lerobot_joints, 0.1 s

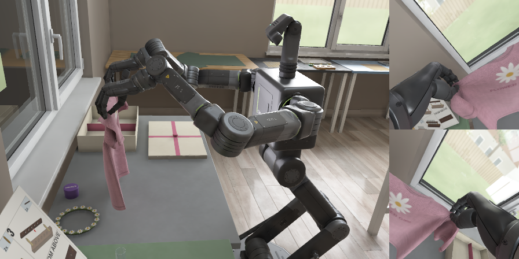R joints 87 20 -54 81 -146 85 -136, 661 -105 409, 34 0 -94, 94 0 34, 0, tips 16 47 121, 20 60 126, 4 57 124, -12 53 122, -28 55 109. L joints 95 31 -67 84 46 -76 48, 662 153 408, 34 0 -94, -94 0 -34, 0, tips 16 -43 122, 23 -57 125, 4 -56 125, -13 -51 122, -27 -52 110. Torso joints 294. Base. Camera 555 1173 812, -16 -90 -41, -99 15 5
{"right_j1.pos": 87.0, "right_j2.pos": 20.2, "right_j3.pos": -53.8, "right_j4.pos": 81.3, "right_j5.pos": -146.2, "right_j6.pos": 84.5, "right_j7.pos": -135.7, "right_grip.pos": 0, "right_thumb_x.pos": 16.2, "right_thumb_y.pos": 47.2, "right_thumb_z.pos": 121.3, "right_index_x.pos": 20.4, "right_index_y.pos": 59.8, "right_index_z.pos": 125.5, "right_middle_x.pos": 3.6, "right_middle_y.pos": 57.1, "right_middle_z.pos": 124.2, "right_ring_x.pos": -12.1, "right_ring_y.pos": 53.1, "right_ring_z.pos": 121.6, "right_little_x.pos": -27.6, "right_little_y.pos": 55.4, "right_little_z.pos": 109.2, "left_j1.pos": 94.6, "left_j2.pos": 31.1, "left_j3.pos": -67.2, "left_j4.pos": 83.6, "left_j5.pos": 45.9, "left_j6.pos": -75.8, "left_j7.pos": 48.3, "left_grip.pos": 0, "left_thumb_x.pos": 16.5, "left_thumb_y.pos": -43.2, "left_thumb_z.pos": 122.1, "left_index_x.pos": 22.9, "left_index_y.pos": -57.0, "left_index_z.pos": 125.4, "left_middle_x.pos": 4.5, "left_middle_y.pos": -55.8, "left_middle_z.pos": 125.0, "left_ring_x.pos": -12.5, "left_ring_y.pos": -50.6, "left_ring_z.pos": 121.8, "left_little_x.pos": -27.2, "left_little_y.pos": -52.1, "left_little_z.pos": 109.5, "t1.pos": 294.4, "forward.pos": 0.0, "left.pos": 0.0, "turn_left.pos": 0.0}

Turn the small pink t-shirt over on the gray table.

{"right_j1.pos": 87.0, "right_j2.pos": 20.2, "right_j3.pos": -53.7, "right_j4.pos": 81.3, "right_j5.pos": -146.2, "right_j6.pos": 84.5, "right_j7.pos": -135.7, "right_grip.pos": 0, "right_thumb_x.pos": 18.4, "right_thumb_y.pos": 66.7, "right_thumb_z.pos": 111.2, "right_index_x.pos": 20.5, "right_index_y.pos": 44.2, "right_index_z.pos": 119.2, "right_middle_x.pos": 4.1, "right_middle_y.pos": 51.2, "right_middle_z.pos": 121.6, "right_ring_x.pos": -12.1, "right_ring_y.pos": 53.5, "right_ring_z.pos": 121.7, "right_little_x.pos": -27.6, "right_little_y.pos": 55.4, "right_little_z.pos": 109.3, "left_j1.pos": 94.6, "left_j2.pos": 31.1, "left_j3.pos": -67.2, "left_j4.pos": 83.6, "left_j5.pos": 45.9, "left_j6.pos": -75.8, "left_j7.pos": 48.3, "left_grip.pos": 1, "left_thumb_x.pos": 18.5, "left_thumb_y.pos": -64.8, "left_thumb_z.pos": 111.5, "left_index_x.pos": 20.0, "left_index_y.pos": -41.1, "left_index_z.pos": 118.7, "left_middle_x.pos": 4.7, "left_middle_y.pos": -48.4, "left_middle_z.pos": 121.3, "left_ring_x.pos": -12.5, "left_ring_y.pos": -50.9, "left_ring_z.pos": 121.8, "left_little_x.pos": -27.1, "left_little_y.pos": -52.1, "left_little_z.pos": 109.5, "t1.pos": 294.4, "forward.pos": 0.1, "left.pos": 0.0, "turn_left.pos": 0.0}
